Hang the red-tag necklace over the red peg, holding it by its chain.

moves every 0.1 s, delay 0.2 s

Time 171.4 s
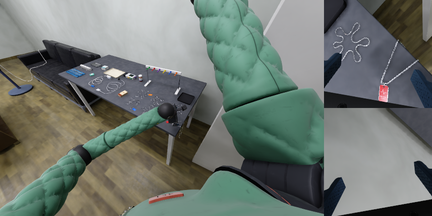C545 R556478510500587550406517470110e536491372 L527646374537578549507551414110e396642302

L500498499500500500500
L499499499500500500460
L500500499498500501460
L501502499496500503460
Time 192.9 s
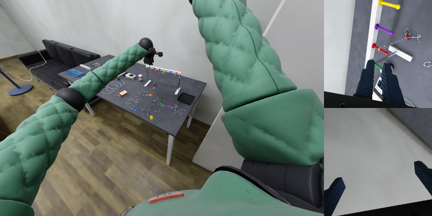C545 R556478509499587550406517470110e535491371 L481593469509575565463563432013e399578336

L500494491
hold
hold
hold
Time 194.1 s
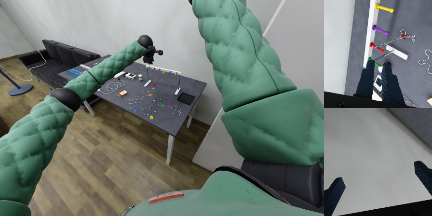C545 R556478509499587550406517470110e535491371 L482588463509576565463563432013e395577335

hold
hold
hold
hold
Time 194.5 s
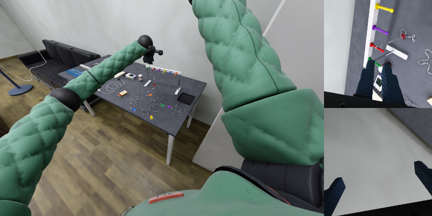C545 R556478509499587550406517470110e535491371 L482588463509576565463563432013e395577335

done
